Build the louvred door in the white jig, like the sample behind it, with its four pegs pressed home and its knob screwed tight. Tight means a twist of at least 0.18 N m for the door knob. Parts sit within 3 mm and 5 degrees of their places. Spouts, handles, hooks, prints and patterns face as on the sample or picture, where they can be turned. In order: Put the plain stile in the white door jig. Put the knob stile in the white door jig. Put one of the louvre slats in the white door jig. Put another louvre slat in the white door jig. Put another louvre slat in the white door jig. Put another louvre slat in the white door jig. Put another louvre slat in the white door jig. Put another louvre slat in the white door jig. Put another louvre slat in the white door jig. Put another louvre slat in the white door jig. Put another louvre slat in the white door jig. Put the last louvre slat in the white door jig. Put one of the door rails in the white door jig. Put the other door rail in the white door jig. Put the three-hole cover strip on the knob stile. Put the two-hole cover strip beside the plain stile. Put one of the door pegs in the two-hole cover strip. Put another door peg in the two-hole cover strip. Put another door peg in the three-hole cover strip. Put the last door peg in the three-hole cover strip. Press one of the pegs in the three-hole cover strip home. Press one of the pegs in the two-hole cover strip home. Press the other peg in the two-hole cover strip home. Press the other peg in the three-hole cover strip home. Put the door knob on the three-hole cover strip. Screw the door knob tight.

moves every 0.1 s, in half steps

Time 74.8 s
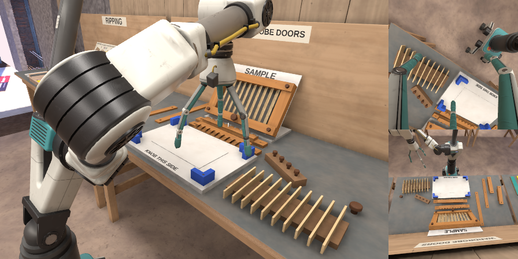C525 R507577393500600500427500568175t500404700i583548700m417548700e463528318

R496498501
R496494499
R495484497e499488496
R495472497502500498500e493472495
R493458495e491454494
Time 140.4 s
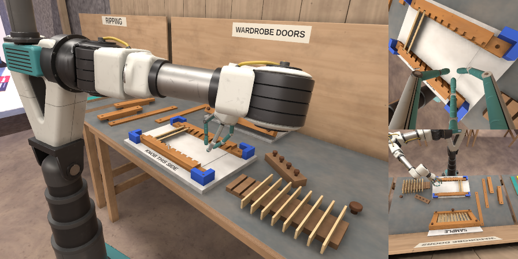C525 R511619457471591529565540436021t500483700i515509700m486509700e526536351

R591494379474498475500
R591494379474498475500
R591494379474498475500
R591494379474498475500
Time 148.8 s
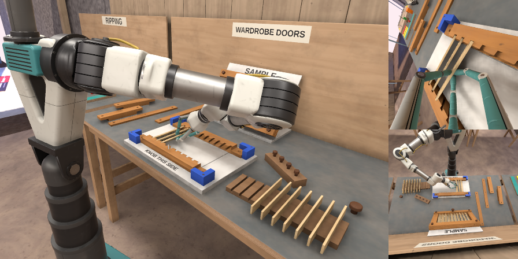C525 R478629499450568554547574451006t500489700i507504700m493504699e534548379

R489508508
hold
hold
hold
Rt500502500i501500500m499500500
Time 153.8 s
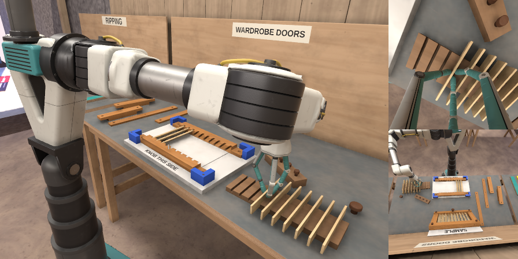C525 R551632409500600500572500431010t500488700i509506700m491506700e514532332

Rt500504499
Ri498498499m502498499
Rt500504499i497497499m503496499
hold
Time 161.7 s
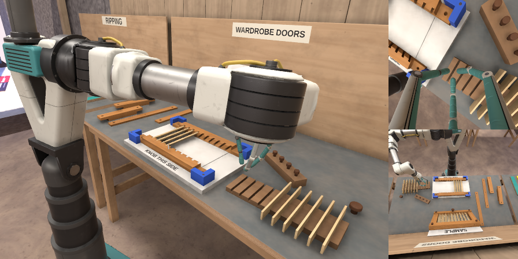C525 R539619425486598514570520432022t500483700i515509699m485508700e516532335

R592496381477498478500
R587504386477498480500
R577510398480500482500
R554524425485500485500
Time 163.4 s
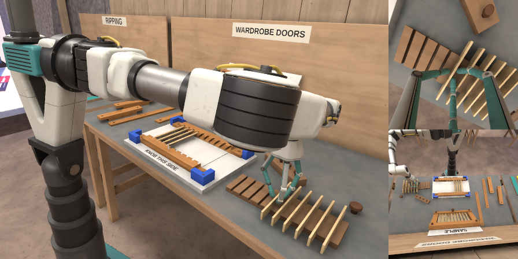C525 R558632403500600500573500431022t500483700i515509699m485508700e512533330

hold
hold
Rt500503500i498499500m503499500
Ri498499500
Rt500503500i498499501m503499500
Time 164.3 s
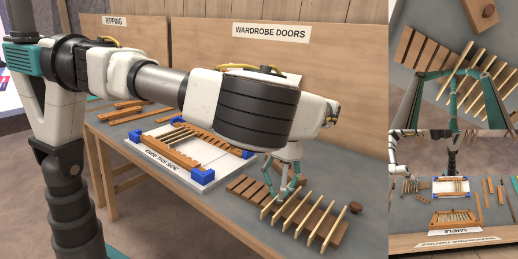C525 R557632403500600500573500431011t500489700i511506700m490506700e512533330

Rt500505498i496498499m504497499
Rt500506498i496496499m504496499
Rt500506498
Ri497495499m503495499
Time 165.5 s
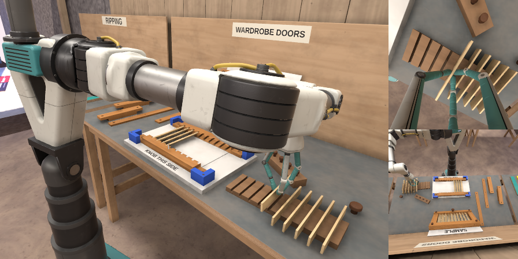C525 R557623404500600501573501431006t500489700i507504699m492504699e511532329

R435432579515500515500e510506510
R414466606521502522500e521510522
R403488622523502524500e529512533
R398498627524502526500
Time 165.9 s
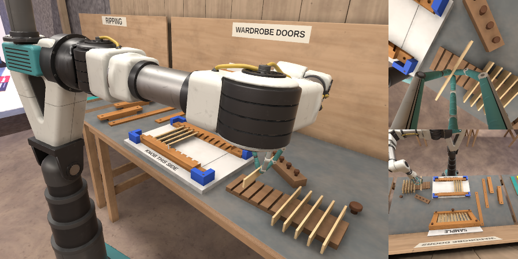C525 R544615420490599510571515431006t500489700i507504699m493504699e513533332

R396500630526502527500
R394502630526504527500
R394504628526504527500
R394504628528504527500
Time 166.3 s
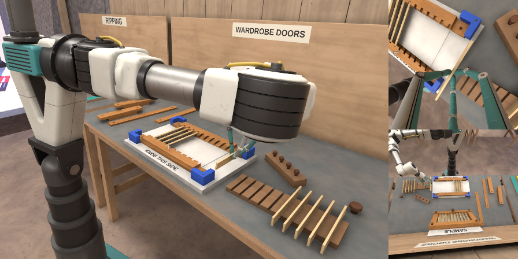C525 R527616441476594524567534434006t500489700i507504699m493504699e519534340

R394504628528502525500
R396504628528504525500
R394506628528504525500
R396506628528504525500
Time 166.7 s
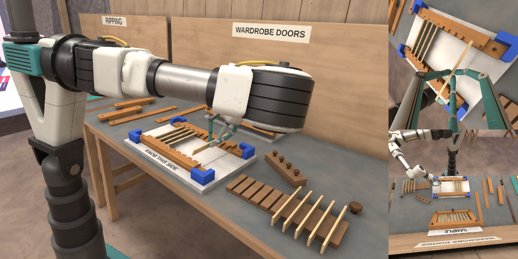C525 R511616461465586536561550438006t500489700i507504699m493504699e525535350

R397508626528504525500
R412516608523502522500
R434530577517502515500e522518557
R460532545512502510500
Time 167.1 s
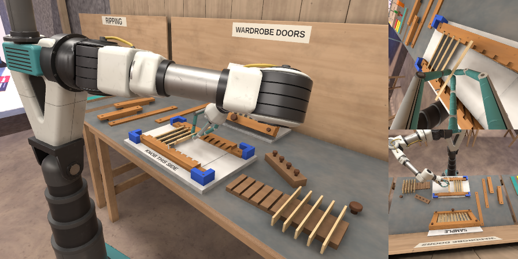C525 R494618482453575548551567446006t500489700i507504699m493504699e531539362

R480522521
hold
hold
hold
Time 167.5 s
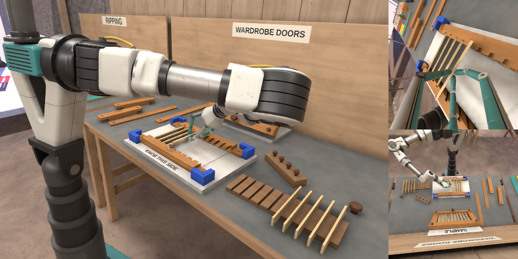C525 R491621485452572550549569447006t500489700i507504699m493504699e531540364

hold
R497504496511500504500
R499510494520500508500
R501514494520500508500
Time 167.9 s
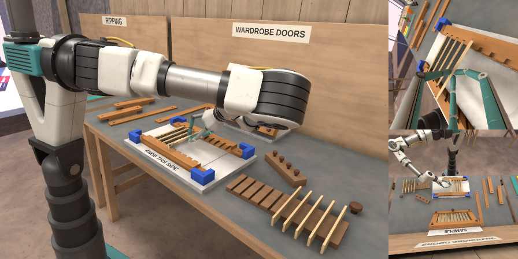C525 R491622485451569553548573451006t500489700i507504699m493504699e531540363

R501512496515500503500
R500508498
R495506497
R493502497500502500500
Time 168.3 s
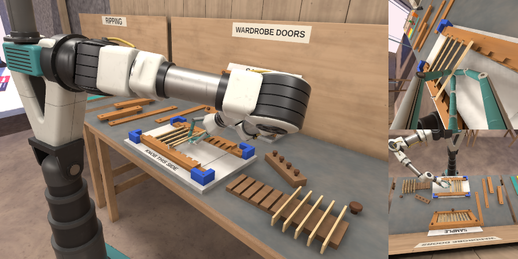C525 R492624485450564558547576455006t500489700i507504699m492504699e530541361

R494502499496502503500
R496502499
R496502501496500503500
R498502500496500503500
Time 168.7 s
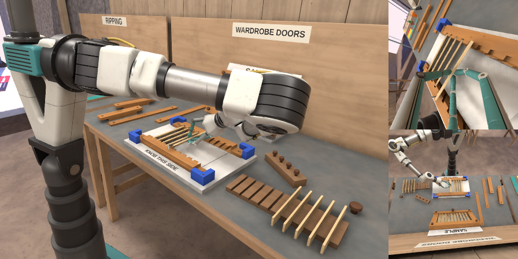C525 R491624484449565557545576454006t500489700i507504699m492504699e530542361

R496502503
R495504505498498502500
R493506508
R490510510
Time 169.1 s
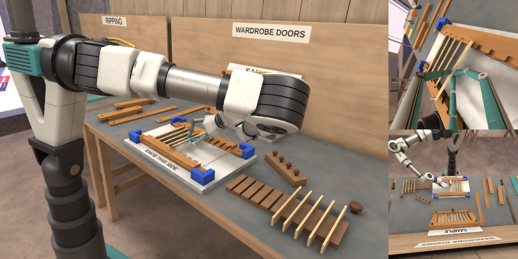C525 R491626485448564556544576453006t500489700i507504699m492504699e531542363

R484514513
R482516514
R483518516
R484516513
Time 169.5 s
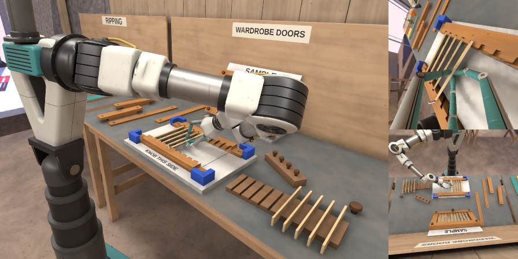C525 R489628487448564556544577453006t500489700i507504699m493504699e532544366

R486512511
R489508508
hold
hold
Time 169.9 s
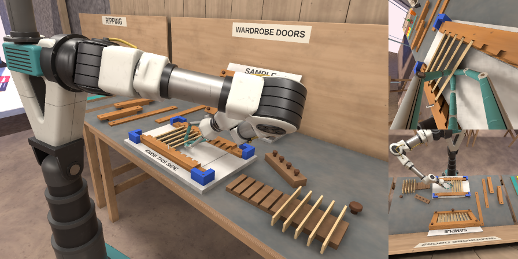C525 R487630489448564556544577453006t500489700i507504699m493504699e532545368

hold
hold
Rt500501499i500501500m500501500
Rt500501500i500500501m500500501
R501492496t500499500i501500500m499500500
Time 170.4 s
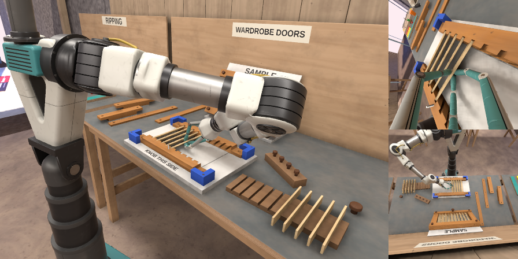C525 R487630489448564556544577453007t500488700i508505700m492505700e532545368

R506482491t500498500i502500499m498500499
R514462481t500498500
R523444471500500498500t500497500i503501500m497501500
R539436451494500493500t500495499i506503500m494503500
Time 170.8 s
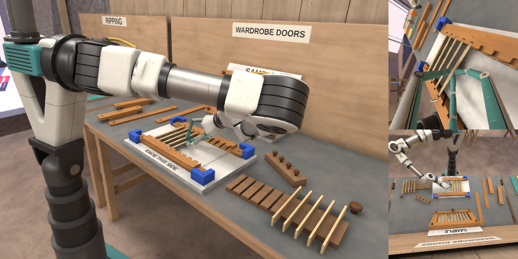C525 R490625486448565556545576453013t500485701i510506699m490506699e531543364

R555438431487498488500t500497499
R573456407480498484500m497502500
R584472393475498479500
R592486383473498477500
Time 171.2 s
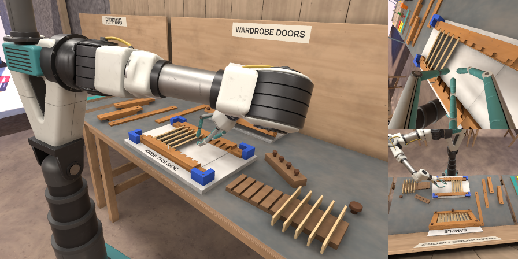C525 R503619471454575548552567447021t500482700i515508699m485508699e527538353

R596492380472498475500
R595494378472498475500
R593494378472496475500
R593492378472496475500
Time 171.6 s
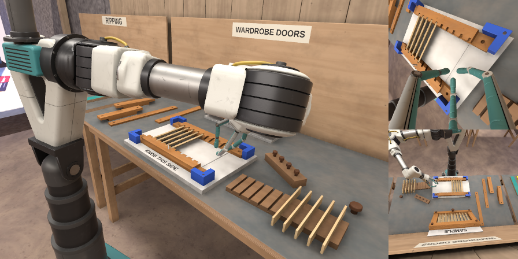C525 R520619451465586536561550439022t500482700i515508699m485508699e521534342

R593492378472498475500
R595494378472498475500e471496457
R593494378472498475500e472500465
R594494380474498475500e473502467
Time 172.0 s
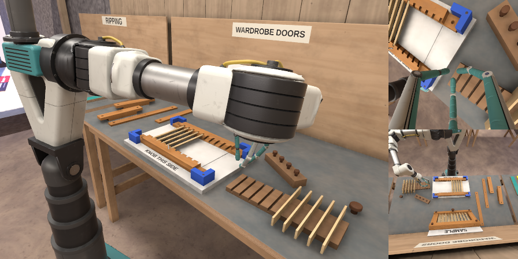C525 R536619430477595523567532434022t500482700i515508699m485508699e516532335

R594496380474498475500
R594496380474498473500
R592496381472496473500
R587500386474498475500
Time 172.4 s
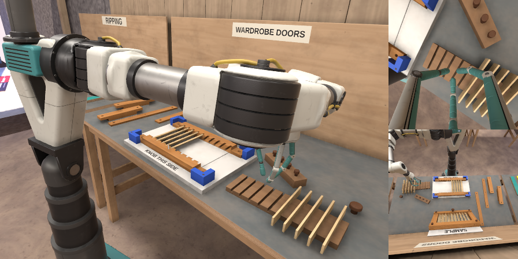C525 R553619410491599509572512431022t500482700i515508699m485508699e512531330

R577508398477498478500e487496486
R556524425482498483500
R534534456
R512530481
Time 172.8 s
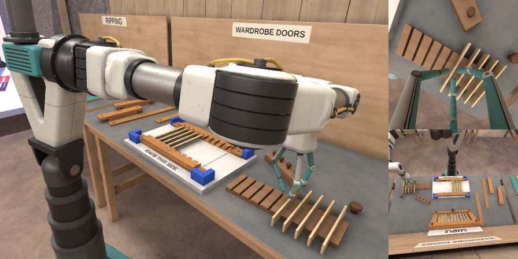C525 R563623398499600500573500432022t500482700i515508699m485508699e510531328

hold
hold
hold
hold
R498512500
